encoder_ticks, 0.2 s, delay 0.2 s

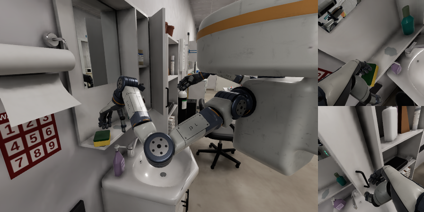R joints 89 38 -69 96 -106 52 -98, 543 17 1223, 4 77 -64, 100 -5 0, 30, tips 15 25 124, 21 69 125, 4 70 125, -12 72 122, -28 74 109. L joints -1 66 37 106 54 -96 24, 380 488 1109, 1 -1 -100, -87 -49 0, 77, tips 15 -1 125, 21 -93 125, 4 -93 125, -12 -94 122, -27 -95 107. Torso joints 642. Camera -251 609 1375, 85 -45 -27, -48 -88 -2
3059,2475,1260,3138,847,2644,929,30,15,25,124,21,69,125,4,70,125,-12,72,122,-28,74,109,2038,2800,2471,3254,2666,960,2320,77,15,-1,125,21,-93,125,4,-93,125,-12,-94,122,-27,-95,107,642

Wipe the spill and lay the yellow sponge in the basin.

2907,2466,1294,3070,851,2408,907,34,15,23,124,21,71,125,4,72,125,-12,73,122,-28,74,109,2092,2861,2331,3224,2591,963,2540,78,15,0,125,21,-94,125,4,-94,125,-13,-94,122,-28,-95,107,642
